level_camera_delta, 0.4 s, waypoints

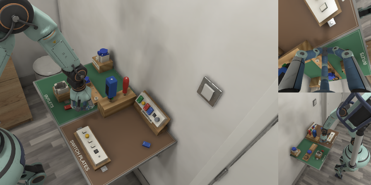R -137 883 669, 10 99 8, -89 6 45, 14, tips 0 -15 146, 14 8 146, -12 8 146. Base. Camera 1776, 10 74 66, 99 -14 0

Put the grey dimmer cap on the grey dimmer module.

R532500407499498500505t500527482i468481473m533480471
